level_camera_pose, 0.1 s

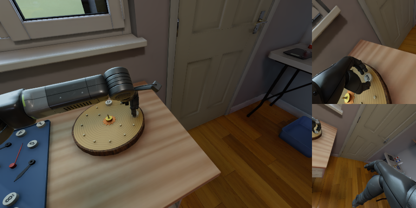R 388 103 95, 0 100 1, 5 -1 100, 96, tips 15 -12 123, 21 106 124, 4 106 125, -13 107 122, -28 104 102. L -94 401 428, 0 100 0, 7 0 -100, 28, tips 15 -25 125, 24 -68 126, 6 -67 126, -10 -40 61, -21 -40 55. Base. Head 3 29. Camera 464, -1 65 76, 100 1 0
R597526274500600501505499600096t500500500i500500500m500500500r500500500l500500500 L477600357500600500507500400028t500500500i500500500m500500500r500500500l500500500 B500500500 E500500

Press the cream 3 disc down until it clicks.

L477600357500600500507500400014t500492500i500506500m500506500r500501506l500501505
